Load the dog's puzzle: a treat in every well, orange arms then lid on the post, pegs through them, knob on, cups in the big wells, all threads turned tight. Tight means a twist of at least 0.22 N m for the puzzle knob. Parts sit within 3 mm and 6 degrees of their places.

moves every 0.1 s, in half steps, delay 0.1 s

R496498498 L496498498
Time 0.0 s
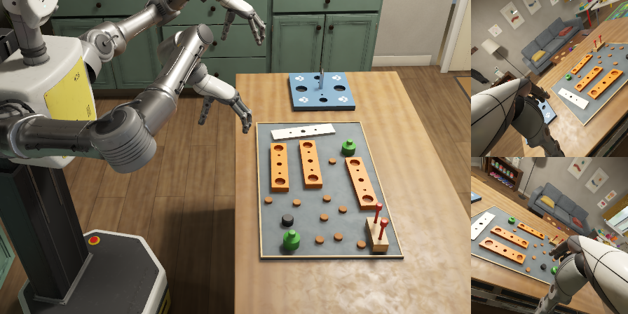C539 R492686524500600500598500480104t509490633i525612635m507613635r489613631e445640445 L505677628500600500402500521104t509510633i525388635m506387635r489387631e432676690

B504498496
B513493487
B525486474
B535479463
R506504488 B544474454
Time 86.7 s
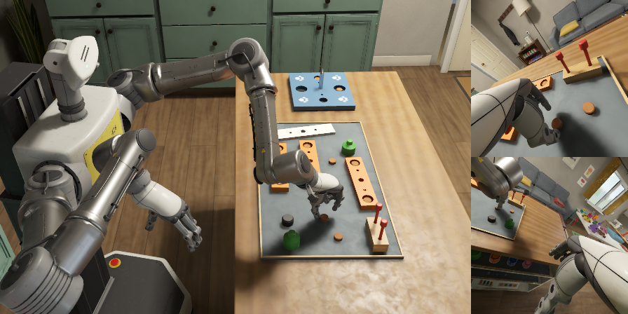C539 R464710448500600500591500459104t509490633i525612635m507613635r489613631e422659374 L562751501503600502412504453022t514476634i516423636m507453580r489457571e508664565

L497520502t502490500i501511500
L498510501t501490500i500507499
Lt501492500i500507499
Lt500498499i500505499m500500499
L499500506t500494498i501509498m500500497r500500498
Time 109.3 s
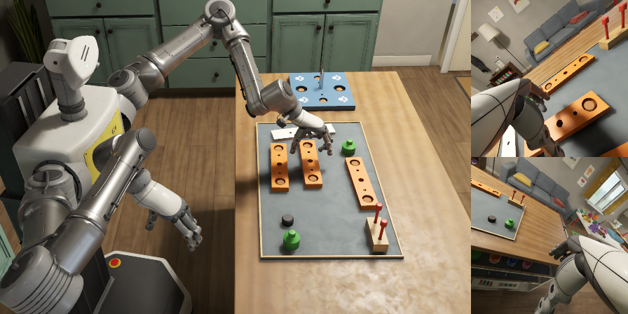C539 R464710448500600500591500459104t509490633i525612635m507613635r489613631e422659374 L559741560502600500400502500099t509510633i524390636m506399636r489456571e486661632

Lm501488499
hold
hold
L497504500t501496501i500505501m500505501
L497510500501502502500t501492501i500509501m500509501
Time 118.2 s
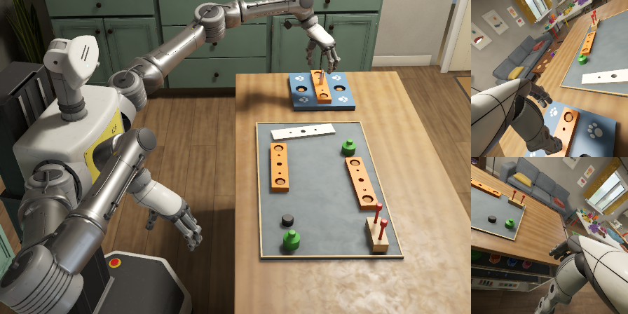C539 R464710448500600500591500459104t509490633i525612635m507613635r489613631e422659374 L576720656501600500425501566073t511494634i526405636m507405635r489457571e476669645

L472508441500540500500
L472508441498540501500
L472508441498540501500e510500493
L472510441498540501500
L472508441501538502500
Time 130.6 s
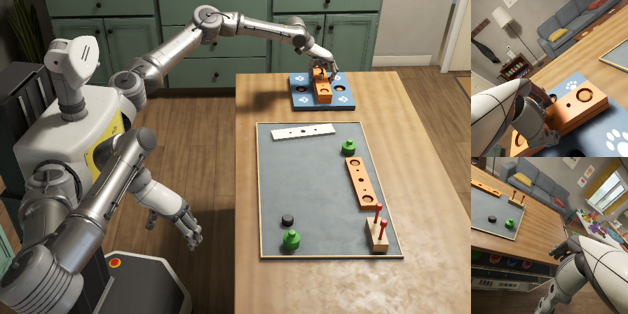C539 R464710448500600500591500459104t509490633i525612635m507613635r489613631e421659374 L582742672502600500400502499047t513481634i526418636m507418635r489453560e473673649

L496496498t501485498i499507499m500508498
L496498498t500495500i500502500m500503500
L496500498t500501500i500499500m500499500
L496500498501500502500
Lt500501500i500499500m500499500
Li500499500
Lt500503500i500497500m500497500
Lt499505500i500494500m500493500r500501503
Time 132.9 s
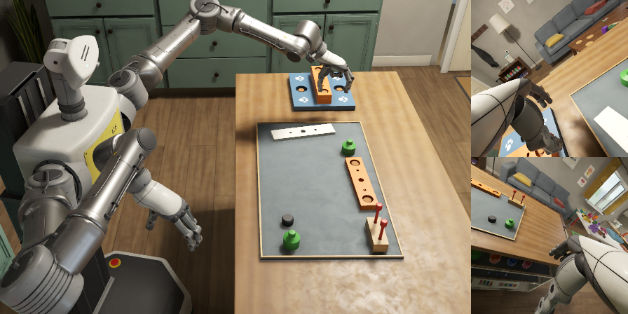C539 R464710448500600500591500459104t509490633i525612635m507613635r489613631e422659374 L587729627501600501400501497073t511493634i526405636m507404636r489457571e474662644

L507510389500498500500
L508508388
L508508388
L508510388e545500453
L508510388e546498447
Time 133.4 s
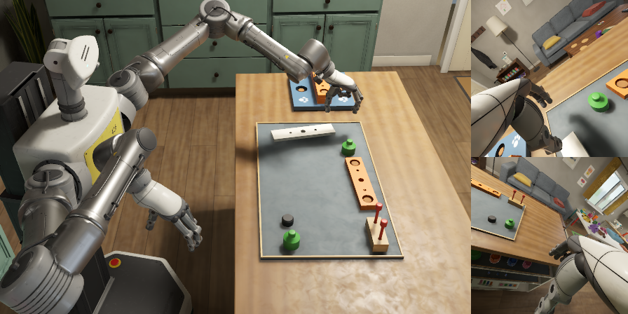C539 R464710448500600500591500459104t509490633i525612635m507613635r489613631e422659374 L589732598501600501400501496073t511493634i526405636m507404636r489457571e484662635

L510508390e548502443
L508508391e548506441
L508510391500498500500e548504433
L510510390e546506430
L510510390e547508425
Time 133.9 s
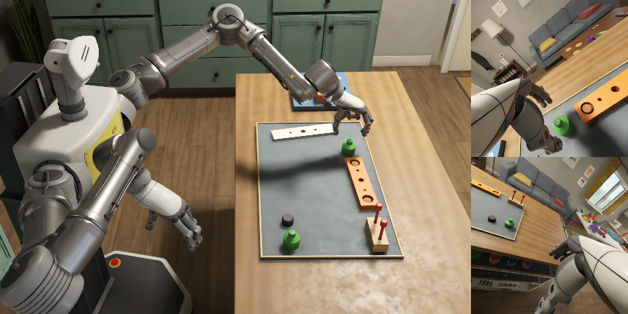C539 R464710448500600500591500459104t509490633i525612635m507613635r489613631e422659374 L592735570501600501400501495073t511493634i526405636m507404636r489457571e495663620

L508512388e544512424
L507512389e542514421
L507520394e539520418
L507528399e536528420
L504540423499498498500e529532435
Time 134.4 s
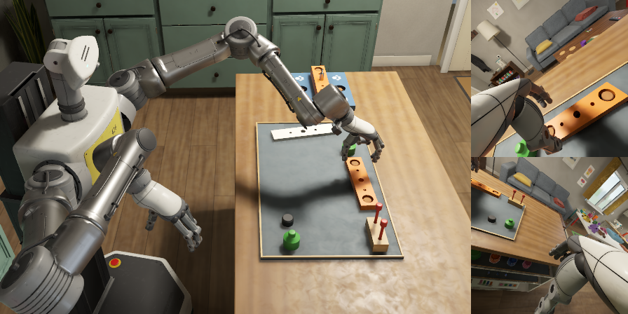C539 R464710448500600500591500459104t509490633i525612635m507613635r489613631e422659374 L595741540501600501400501495073t511493634i526405636m507404636r489457571e505666601

L502544452
L500530480
hold
hold
L498498501
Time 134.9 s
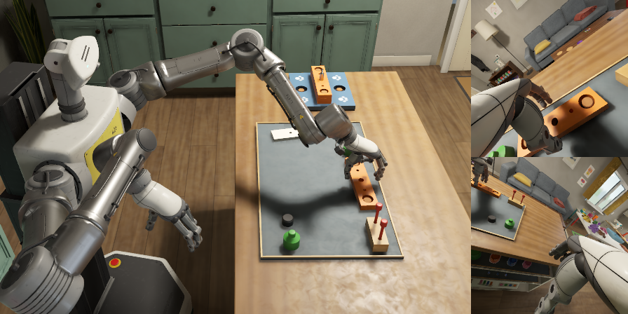C539 R464710448500600500591500459104t509490633i525612635m507613635r489613631e422659374 L596746536501600500400501494073t511493634i526405636m507404636r489457571e508670596

L498502501t500499500i500501500m500502500
L498512504500502500500t501496500i500504500m500505500
L497522507t501493500i500508500m500509500
L496524505t502490500i500510500m500510500
L497520502t502490500i500511500m500511500
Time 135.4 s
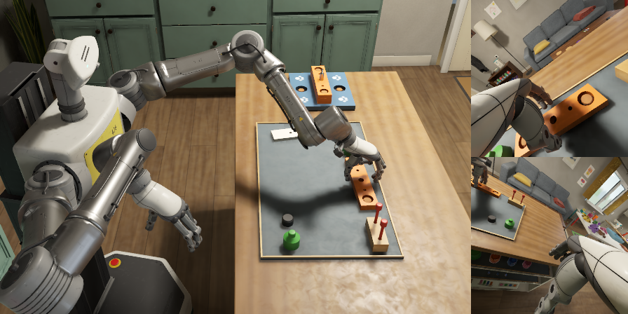C539 R464710448500600500591500459104t509490633i525612635m507613635r489613631e422659374 L596750537501600501400501495059t512487634i526412636m507413636r489457571e508672596

L497512502499500498500t502490500i500505500m500506500
L498502501t500502500i500505500m500506500
Lt500498499i500502499m500503499
Lt500490498i499506499m500506498r500500498
Lt501480497i499508499m500508498r500500497
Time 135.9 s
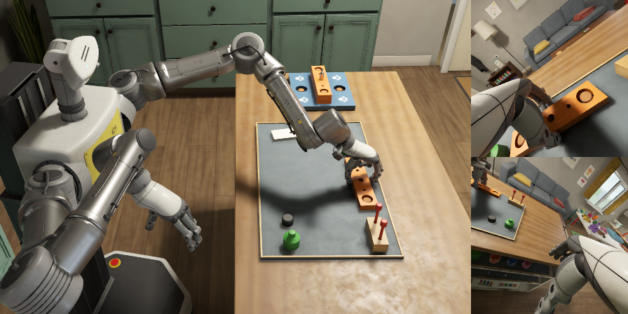C539 R464710448500600500591500459104t509490633i525612635m507613635r489613631e422659374 L596752537502600500400502495049t513484634i526419635m507419635r489457571e508674597

L497494502t501479497i499508499m499508498r500500497
L496468505t502478496i499510498m499510497r500500497
L497440512t501479496i499511498m499512497r500500497e492468506
L496418535t501479496r500500497e484454522
L493418562t501479496m500511497r500500497e475452540
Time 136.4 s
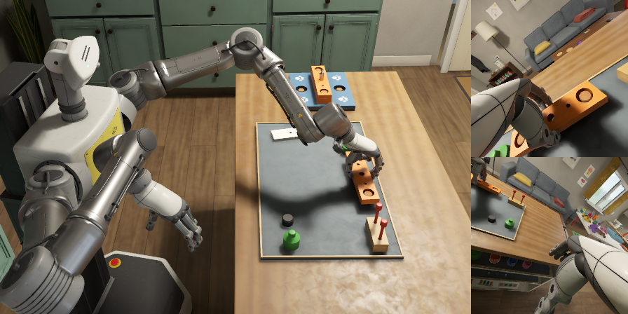C539 R464710448500600500591500459104t509490633i525612635m507613635r489613631e422659374 L595740541502600500400502495047t513482634i525419635m507419635r489457566e506668600

L490432586500502500500t501479496r500499497
L489452601t501479496r500499497
L489470609t501479496r500499497
L489478611t501479496r500499498
L489482611t501479496r500499498e463492561
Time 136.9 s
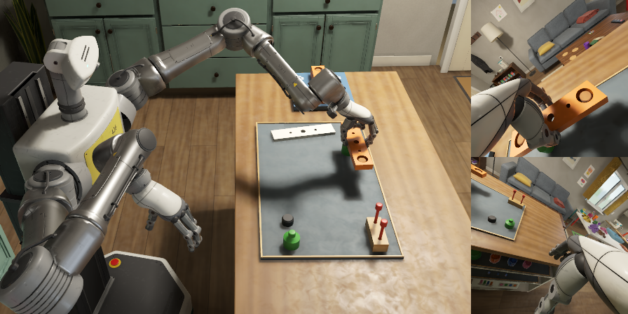C539 R464710448500600500591500459104t509490633i525612635m507613635r489613631e421659374 L593731564502600500400502496047t513482634i525419635m507419635r489455562e496662618

L488482610t501479496r500498499e460492558
L488480610501502502500t501479496e461494552
L488482610t501479496e462498550
L489482611t501479496e462500547
L489482611t501479496e463500544
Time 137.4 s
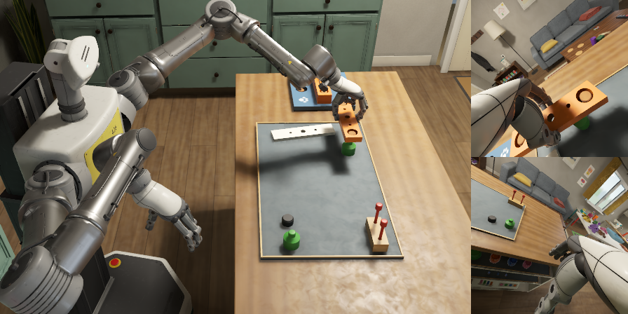C539 R464710448500600500591500459104t509490633i525612635m507613635r489613631e421659374 L590727593502600500400502497047t513482634i525419635m507419635r489453560e485660633

L487482613t501479496e463502541
L488482610t501479496e466502534
L488482610t501479496e468504531
L489480609t501479496e470504527
L488482610t501479496e475506523
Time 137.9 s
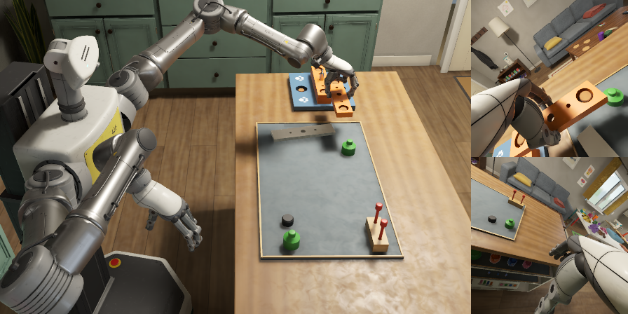C539 R464710448500600500591500459104t509490633i525612635m507613635r489613631e422659374 L588723621502600500400502497047t513482634i525419635m507419635r489453560e475661643

L487482608500502500500t501479496e480506520
L488480610t501479496e484508516
L488480607t501479496e491508511
L488482610t501479496e497510507
L488484607t501479496e504510502
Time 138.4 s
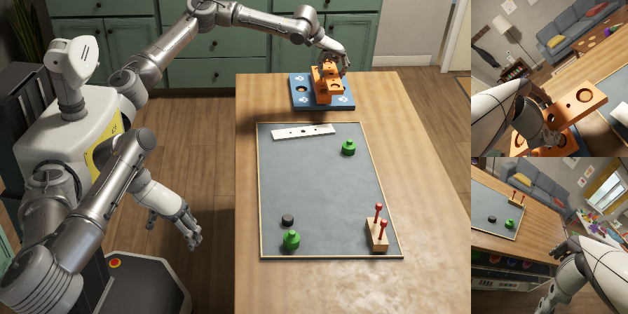C539 R464710448500600500591500459104t509490633i525612635m507613635r489613631e422659374 L585720650502600500400502498047t513482634i525419635m507419635r489453560e470662647

L488492607t500479496e510516497
L487500603502500499500t500479496e516520496
L490520579t500479496e520524493
L494530546t500479496
L496522518t500479496
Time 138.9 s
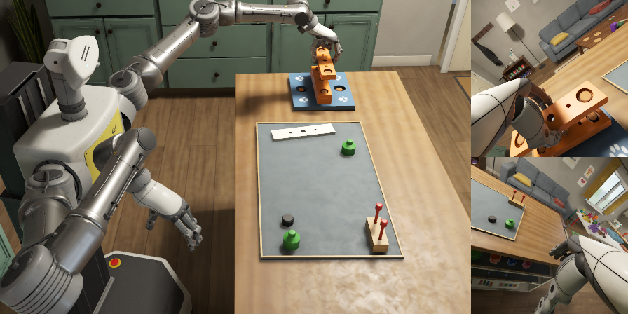C539 R464710448500600500591500459104t509490633i525612635m507613635r489613631e421659374 L583723672502600500400502499047t513482634i525419635m507419635r489453560e473667647

L498504504t500479496
L496496498t500479496
Lt500479496
Lt500479496
Lt500479496
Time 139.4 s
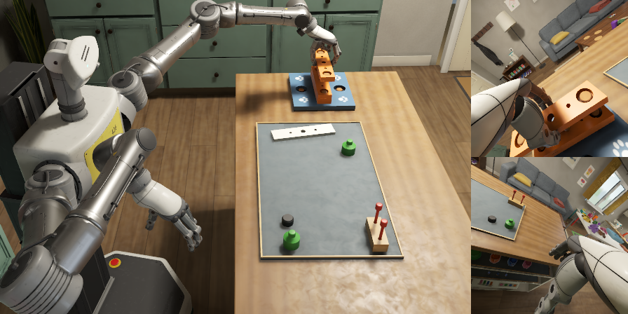C539 R464710448500600500591500459104t509490633i525612635m507613635r489613631e421659374 L583724673502600500400502498047t513482634i525419635m507419635r489453560e473668647

L496502498501502502500t500479496
L495510496t500479496
L495518496t500479496
L496524498t500479496
L496534498t500479496
L496542498t500479496
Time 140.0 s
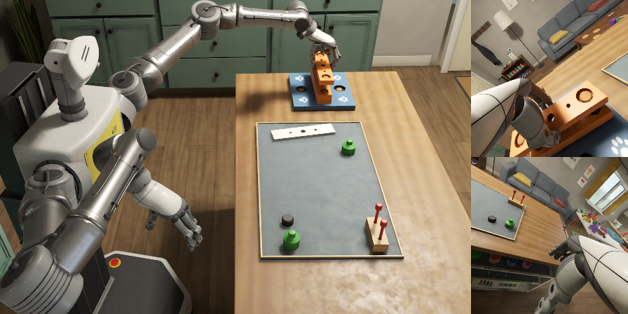C539 R464710448500600500591500459104t509490633i525612635m507613635r489613631e421659374 L582729672501600501400501499047t513482634i525419635m507419635r489453560e473670648

L496538498t500479496
L496530498t500479496
L498514497t500479496
Lt500479496
Lt500479496
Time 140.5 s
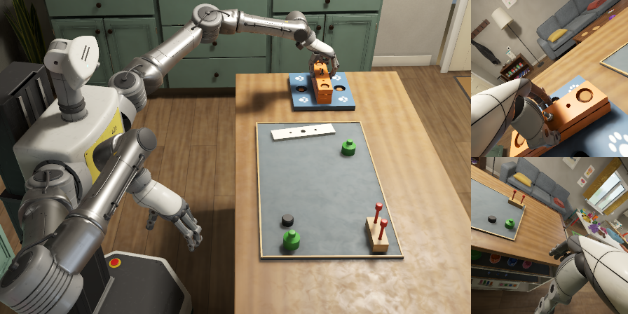C539 R464710448500600500591500459104t509490633i525612635m507613635r489613631e421659374 L582738672501600501400501499047t513482634i525419635m507419635r489453560e474672648

Lt500479496
L497498500t500484498i500508499m500508498
Lt500495500i500503500m500503500
L496500498t500501500i500499500m500499500
hold
Li500499500m500499500
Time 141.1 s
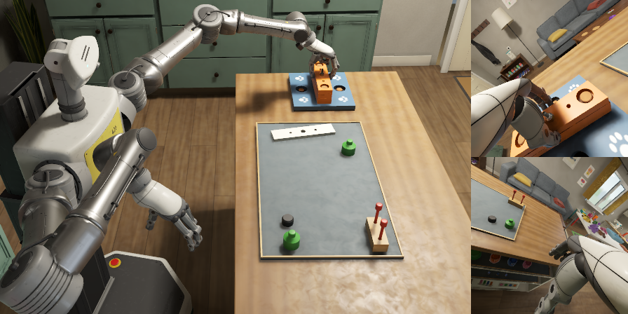C539 R464710448500600500591500459104t509490633i525612635m507613635r489613631e421659374 L582738672501600501400501499050t513484634i526418636m507418636r489453560e474672648

Lt500501500i500499500m500499500
Lt500502500i500497500m500497500
Lt499506500i500492500m500492500r500501503
Lt499508500i500490500m500490500r500501506
Lt499508500i500490500m500490500
L498492497t499504500r500501506
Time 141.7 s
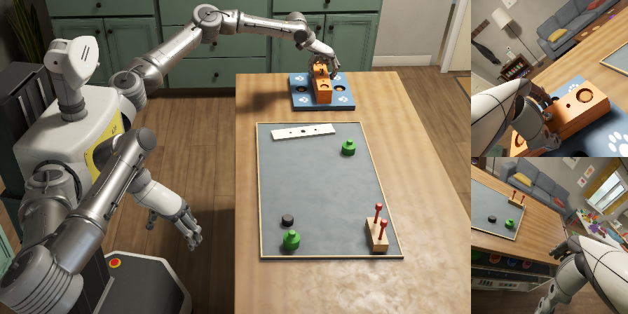C539 R464710448500600500591500459104t509490633i525612635m507613635r489613631e421659374 L582738672501600501400501499066t512491634i526409636m507409636r489454565e474672648

L497468495500506500500r500502505
L493444487500512500500r500502504
L486436471499524498500e496478501
L479446451500534500500r500500501
L475466434500540500500
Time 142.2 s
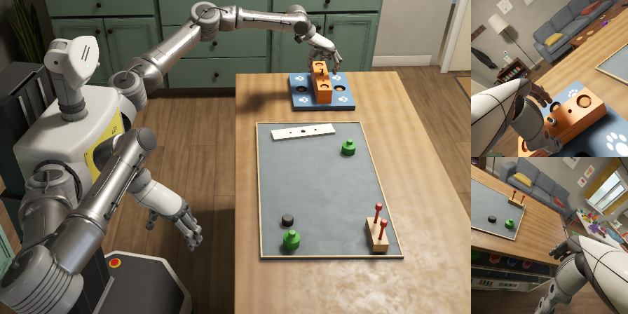C539 R464710448500600500591500459104t509490633i525612635m507613635r489613631e421659374 L581728669502600500401502511073t511493634i526405636m507404636r489457571e471668649

L472488427498540501500
L471504425498540501500
L471512425497540500500
L471516425497540500500
L471518425498540501500
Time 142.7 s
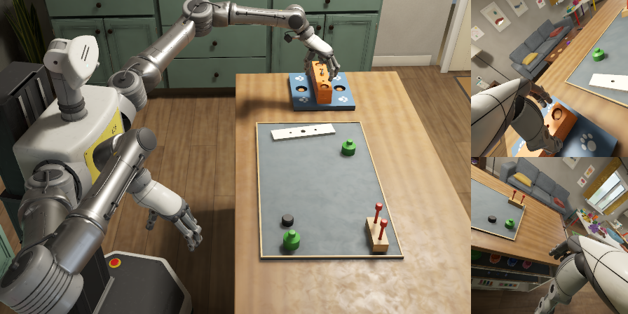C539 R464710448500600500591500459104t509490633i525612635m507613635r489613631e422659374 L574728649502600500412502548073t511493634i526405636m507404636r489456571e466668652

L471518425498540501500e505500497
L471518425498540501500
L471518425498540501500
L471520425498540501500
L471520425498540501500
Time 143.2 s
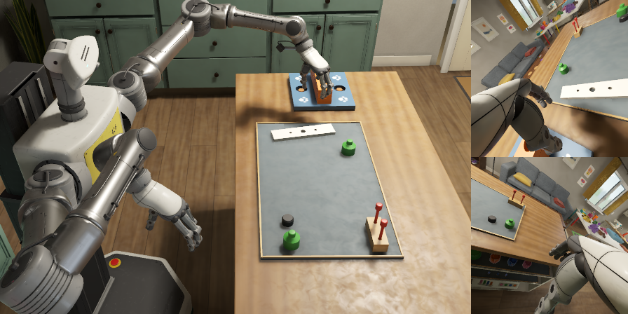C539 R464710448500600500591500459104t509490633i525612635m507613635r489613631e422659374 L568733632501600499431501573073t511493634i526405636m507404636r489456571e466668652

L471520425498540501500
L472520424498540501500
L472524427498540501500e524508485
L473526428498540501500e529508482
L474530433498540501500e530512481
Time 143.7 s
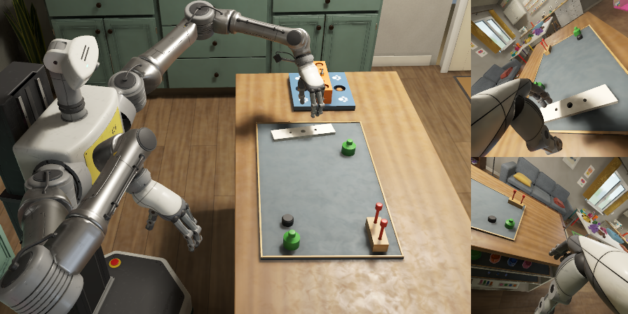C539 R464710448500600500591500459104t509490633i525612635m507613635r489613631e422659374 L561739614501600498461502592073t511493634i526405636m507404636r489456571e471670650

L478540445500534500500
L484544460500526500500
L492530479
L495510493498504501500
L496498498
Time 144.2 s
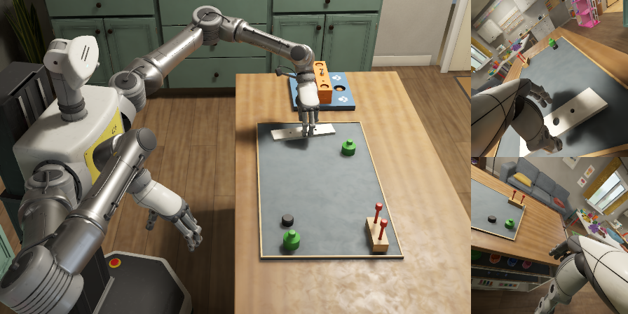C539 R464710448500600500591500459104t509490633i525612635m507613635r489613631e422659374 L558748603500600498482502598073t511493634i526405636m507404636r489456571e475674648

hold
L499500498t500499500i500501500m500502500
L500510500t501496500i500505500m500505500
L500522500502500499500t501492500i500508500m500509500
L500524500t502490500i500511500m500510500
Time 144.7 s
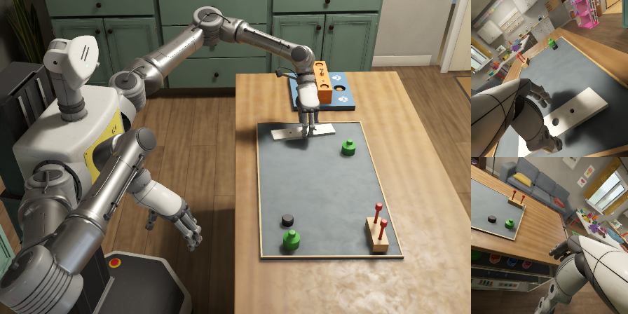C539 R464710448500600500591500459104t509490633i525612635m507613635r489613631e422659374 L558749603500600498483502598068t512491634i526408636m507407636r489456571e476675647

L500518500t502490500i500511500m500511500
Lt502491500i500505500m500506500
Lt500502500i500505500m500506500
Lt500497500i500502500m500503499
Lt500489498i499506499m499506498r500500498
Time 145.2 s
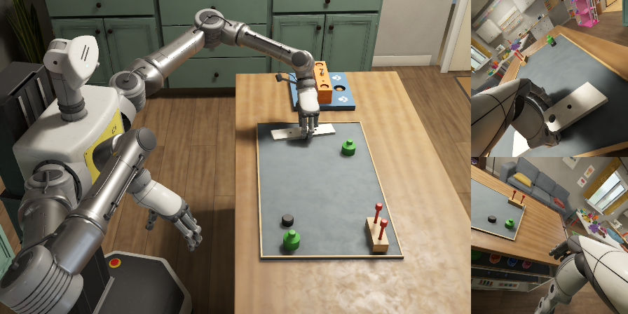C539 R464710448500600500591500459104t509490633i525612635m507613635r489613631e422659374 L558752603500600498483502598050t513484634i526418636m507418636r489456571e476676647

L497500500t502479496i499507498m499507497r500500497
L497494500t502479496i499508498m499508497r500500497
L497470500500492500500t502478496i499510498m500511497r500500497
L499438498499484498500t501480496i499511498r500500497
L499416506499474498500t501480497r500500497e469460512
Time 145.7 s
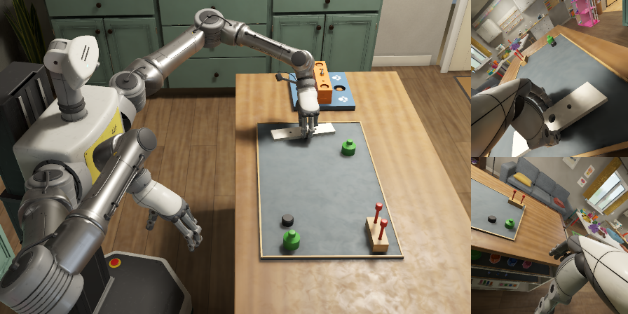C539 R464710448500600500591500459104t509490633i525612635m507613635r489613631e422659374 L558749603500600499479501598047t513482634i526419635m507419635r489456567e474674648

L502410513500466500500t501480497r500500497
L507414527500460500500t501479497i499511499r500499497
L514422539500460500500t501479496i499510499r500499497
L518436556500460500500t501479496r500499497
L521450566500460500500t501479496r500499498
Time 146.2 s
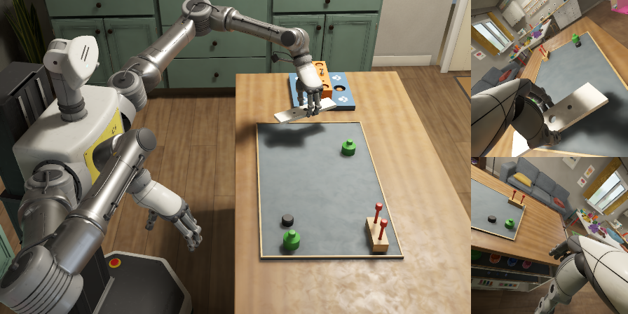C539 R464710448500600500591500459104t509490633i525612635m507613635r489613631e422659374 L560729610501600498450502587047t513482634i526419636m507419635r489455562e465666652

L525466576500460500500t501479496
L527476579500460500500t501479496r500498499
L527484582502460499500t501479496e496494501
L527488582502460499500t501479496
L527488582502462499500t501479496
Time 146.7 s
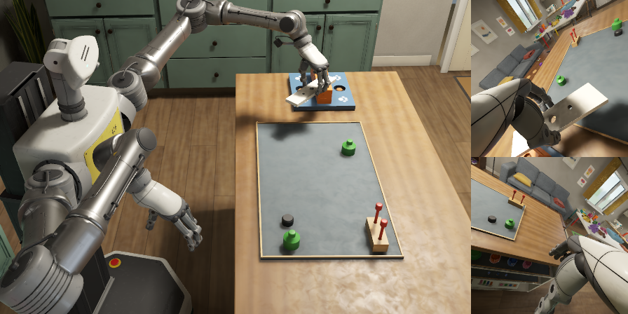C539 R464710448500600500591500459104t509490633i525612635m507613635r489613631e422659374 L567722630501600498423502564047t513482634i526419636m507419635r489453560e462664653

L527490582502460499500t501479496
L528490581502460499500t501479496
L527490582502460499500t501479496m500510498
L527490582502462499500t501479496
L527492582503460498500t501479496e524498485
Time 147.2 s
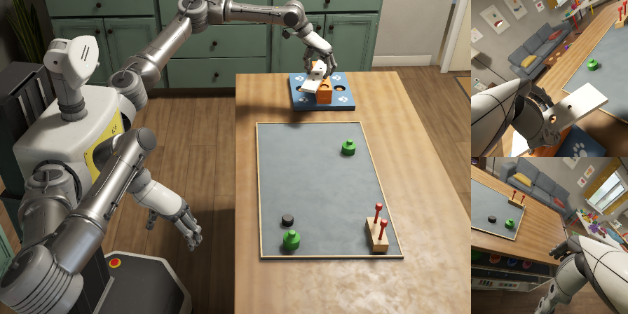C539 R464710448500600500591500459104t509490633i525612635m507613635r489613631e422659374 L575720651501600498406502533047t513482634i526419636m507419635r489453560e464666652

L528496581503460498500t501479496
L528502576502462499500t501479496
L521518564502468499500t501479496m499510497
L515530546502476499500t501479496
L506522523t501479496
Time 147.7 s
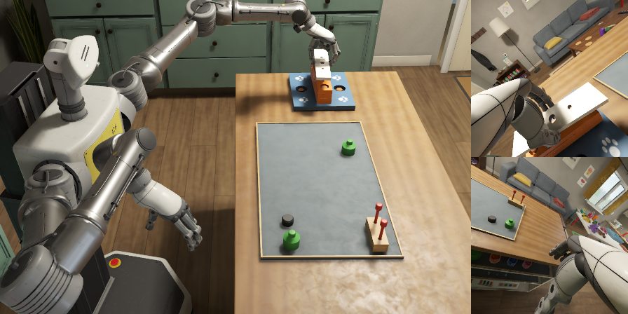C539 R464710448500600500591500459104t509490633i525612635m507613635r489613631e422659374 L582723671502600499400502500047t513482634i526419636m507419635r489453560e471668649

L499508506503496500500t501479496
L498498497t501479496
Lt500479496
L499496498502500499500t500479496
Lt500479496
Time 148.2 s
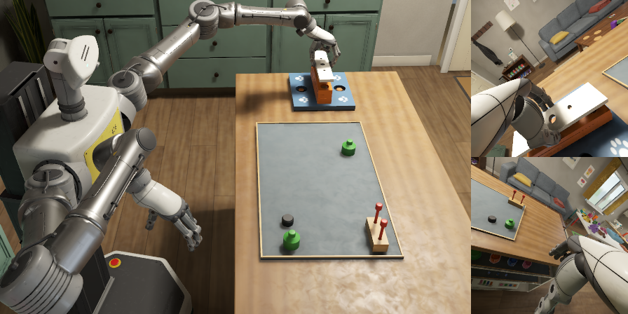C539 R464710448500600500591500459104t509490633i525612635m507613635r489613631e421659374 L582725672502600500400502499047t513482634i526419636m507419635r489453560e472668648

L499500498t500479496
L499506498498500501500t500479496
L499514498t500479496
L499522498t500479496
L499526498t500479496
